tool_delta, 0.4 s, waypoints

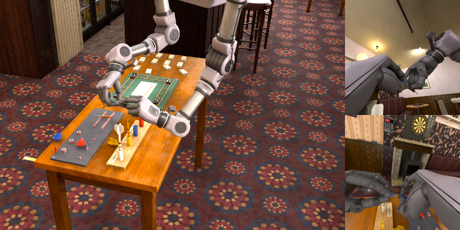R -204 751 1277, 23 88 -42, -66 -18 -73, 0, tips 15 37 108, 22 54 110, 5 44 67, -12 41 60, -27 39 55. L -161 735 1268, -93 18 31, 27 92 29, 0, tips 16 -42 124, 21 -53 124, 5 -55 126, -11 -41 62, -27 -38 56. Base. Camera 940, 1 52 85, 100 -2 0

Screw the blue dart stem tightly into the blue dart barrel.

R500500500t503511495i499489493m500501498r500501499l500500498 L498501499499510594500t499491497i500504499m500507497r500499496l500499497 B500500500
